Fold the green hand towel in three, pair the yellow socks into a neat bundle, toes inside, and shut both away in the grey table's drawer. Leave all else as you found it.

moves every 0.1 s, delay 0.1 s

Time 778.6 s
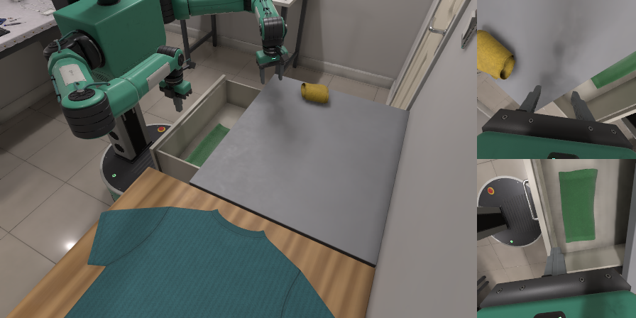C549 R445681469500600500588500453000e413613384 L538671502507599507405509471062e518624589

L552497507501471495504
L552500504501470495500
L551505498501470495500
L549510491501470496500
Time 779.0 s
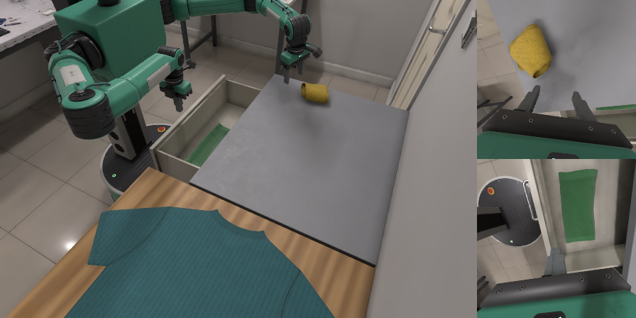C549 R445681469500600500588500453000e412614384 L561671505509599512426514435066e519623583

L541512488501474496500
L530512488501481496500
L518508491501488497500
L506503495
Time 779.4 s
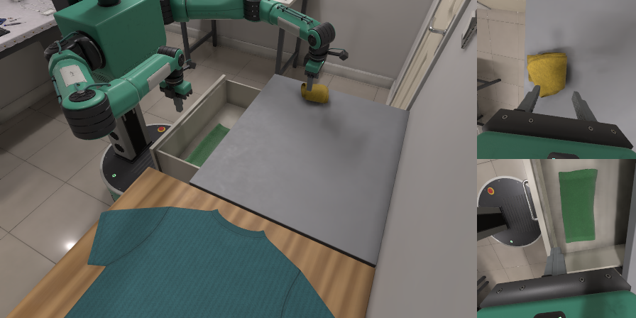C549 R446682469500600500588500453000e412614384 L579676502508598517455519412066e518625567

hold
hold
hold
R499499500 L501504501500499500500
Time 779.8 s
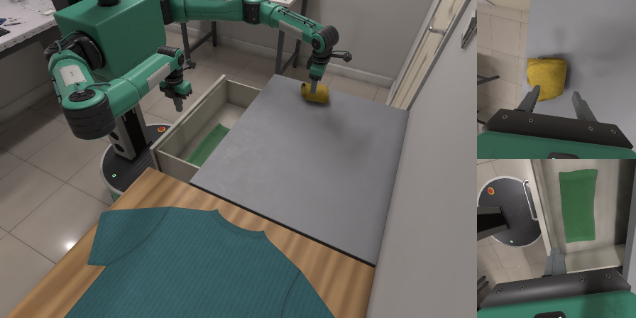C549 R445681469500600500588500453000e412614384 L580677501508598518459520411066e518625564

L503512504500497500500
L504521507500496500500
L505527509500495500500
L504527508499495500500
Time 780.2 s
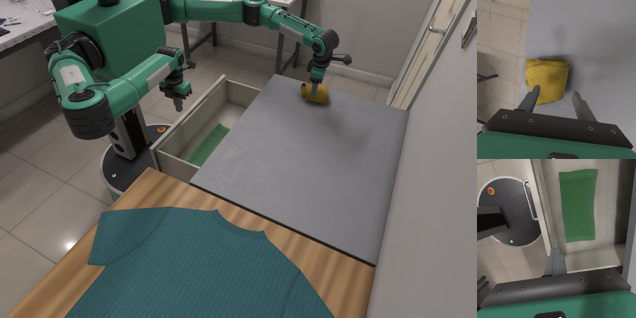C549 R445681469500600500588500453000e412614384 L582682502507598518462520409066e518628563

L502525505
L500520503
L500515501
L500510501
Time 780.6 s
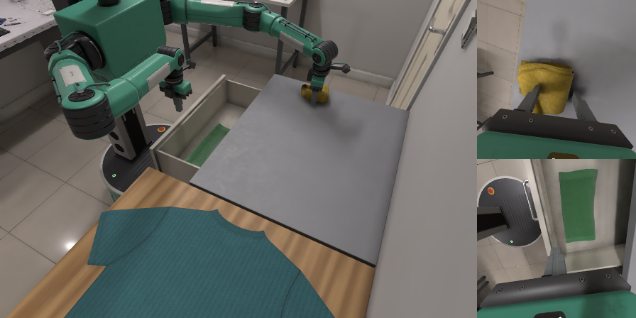C549 R445681469500600500588500453000e412613384 L583692504506598518467519408066e518634564

L499507500
L499505500500500500500
hold
L499505502500500500496
